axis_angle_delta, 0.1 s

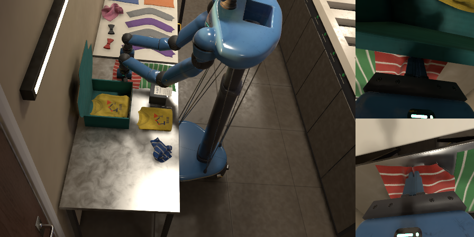R 597 -194 14, 0 -1 -100, -97 -23 0, 2. L 551 -2 14, 0 0 -100, 97 23 0, 2. Base. Camera 52 1448 1653, 4 -62 -79, -96 -23 13

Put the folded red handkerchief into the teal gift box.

right position: 0.0 0.0 1.7; rotation: 0.01 -0.07 1.00 0.4; gripper: 0.0
left position: 0.0 0.1 1.7; gripper: 0.0
base: 0.0 0.0 0.0
